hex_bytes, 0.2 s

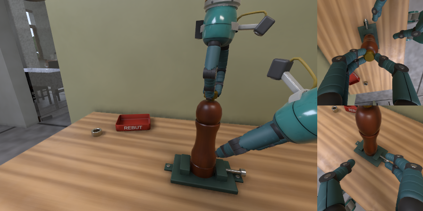R 148 152 222, -28 75 60, 90 0 43, 71, tips 0 -45 146, 12 43 147, -12 43 147. L 111 71 302, -1 100 -1, -45 -1 -89, 16, tips 0 17 145, 12 -16 146, -12 -16 147. Base. Head 20 19. Camera 293, 0 33 94, 100 0 0

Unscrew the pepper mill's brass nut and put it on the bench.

8008008008008008006EE80080080080080080080080080080C7FA7FF7FD80C2BDFCC800800800800800800800800800800800800800800
